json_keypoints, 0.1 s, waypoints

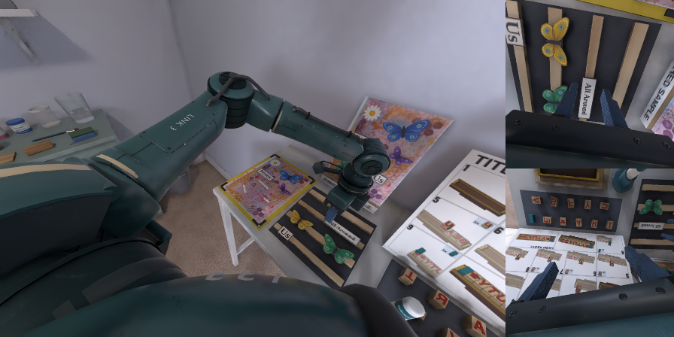R 398 -286 269, 0 0 -100, 0 100 0, 110. L 450 -15 57, 0 1 -100, 94 -34 0, 38. Base. Camera 100 43 481, 62 39 -68, 53 -85 0
{"right": {"points": [397.5, -286.0, 388.7, 397.5, -351.1, 268.7, 397.5, -221.1, 268.7]}, "left": {"points": [449.5, -15.4, 177.2, 477.2, -24.5, 57.2, 422.4, -4.7, 57.2]}, "base": [0.0, 0.0, 0.000]}

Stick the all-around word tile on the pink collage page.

{"right": {"points": [397.9, -285.7, 388.6, 397.9, -350.7, 268.5, 397.9, -220.7, 268.6]}, "left": {"points": [441.9, -44.9, 177.2, 470.2, -52.0, 57.2, 414.1, -36.1, 57.2]}, "base": [-0.4, 0.2, 0.000]}
